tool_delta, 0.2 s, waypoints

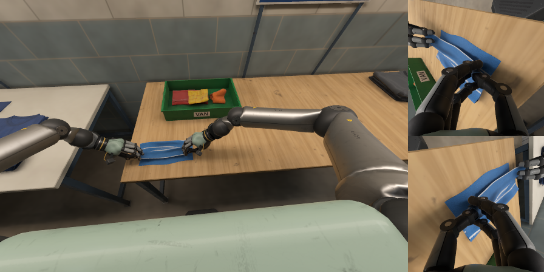R -86 610 335, -68 73 -6, -72 -66 21, 0, tips 0 -1 143, 23 -5 144, 0 12 150, -23 -5 144. L -323 611 309, 69 73 5, -68 66 -33, 0, tips 0 2 145, 23 3 144, 0 -12 149, -23 5 144. Base. Head -5 55. Camera 658, 0 82 57, 100 0 0

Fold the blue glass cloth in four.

R500492505504499500500t500508496i500500500m500484493r500500500 L504508507496499500500t500490494i500500500m500514495r500500500 B500500500
